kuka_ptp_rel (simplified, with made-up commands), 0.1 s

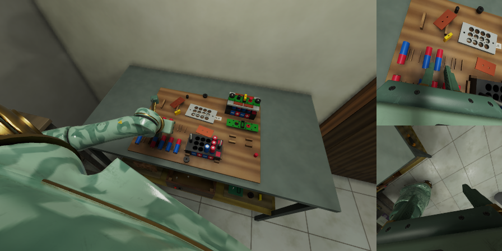R joints 8 42 12 115 152 165 114, 355 -434 145, 0 0 -100, 0 -100 0, 110. L joints -2 50 -25 126 34 -88 89, 395 326 60, 54 16 -82, 29 -96 0, 25. Torso joints 362. Base. Head 32 55. Camera 118 39 608, 49 31 -82, 54 -84 0

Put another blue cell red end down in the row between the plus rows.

R: PTP_REL {A1 0.02, A2 -0.02, A3 0.01, A4 -0.06, A5 0.01, A6 -0.04, A7 -0.03}
L: PTP_REL {A1 0.16, A2 -0.26, A3 -0.15, A4 -0.23, A5 -0.12, A6 -0.19, A7 0.00}
